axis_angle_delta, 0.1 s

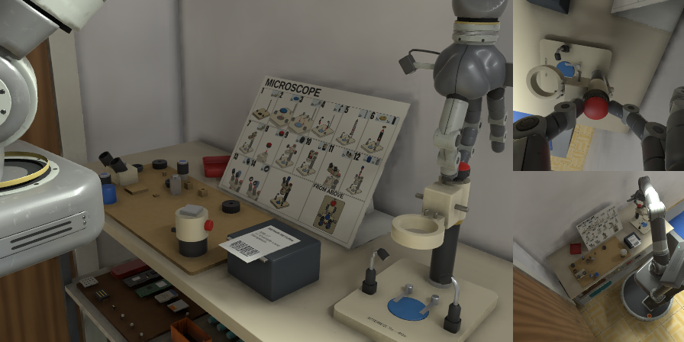R 592 -358 227, 0 0 -100, 100 8 0, 30, tips 0 -31 175, 30 111 168, 0 22 177, -30 114 166. Base. Camera -163 -633 473, 70 63 -34, 67 -74 1

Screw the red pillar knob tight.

position: -0.1 -0.1 0.1; rotation: 0.00 0.00 -1.00 26.5; gripper: 1.5; thumb: 0.0 2.9 -1.1; index: 0.0 -0.1 0.2; middle: 0.0 -4.4 -2.4; ring: 0.0 -0.8 0.5
base: 0.0 0.0 0.0
